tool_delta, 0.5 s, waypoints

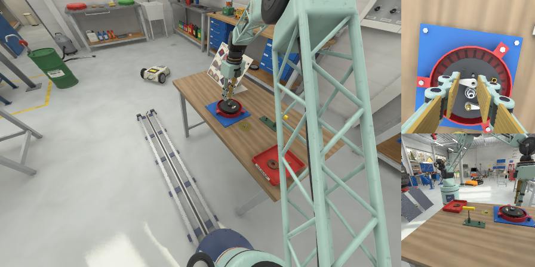R 192 580 803, 0 100 1, 86 -1 51, 32. Base. Camera 697, 0 78 62, 100 0 0

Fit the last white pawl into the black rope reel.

R506501520500500502468 B500500500
